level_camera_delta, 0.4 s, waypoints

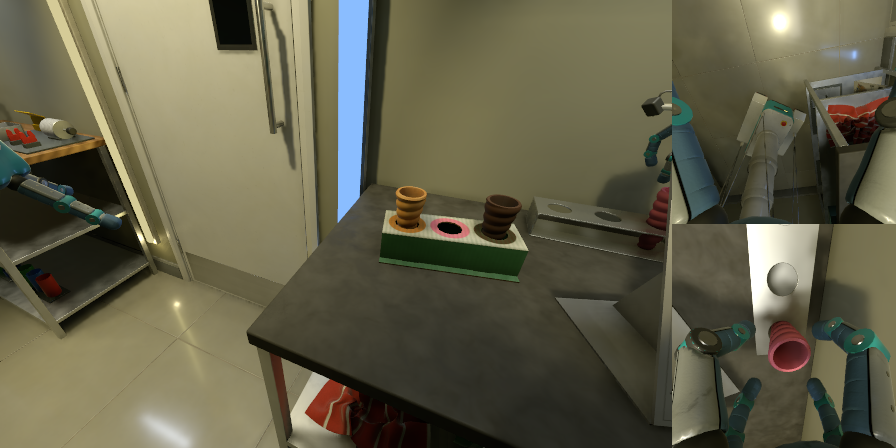R 610 185 483, 10 99 13, 92 -15 36, 70, tips 0 -42 124, 41 0 123, 0 42 124, -41 0 123. L -360 194 266, 0 100 0, -18 0 98, 126, tips 0 105 99, 104 0 100, 0 -104 100, -104 0 101. Base. Head -30 32. Camera 360, 0 52 85, 100 0 0

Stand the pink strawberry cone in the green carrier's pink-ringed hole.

R535500504500500500501t500499500i501500500m500500500r499500500 L500500500t500500500i502500499m500498499r499500499 B500500500 E500500
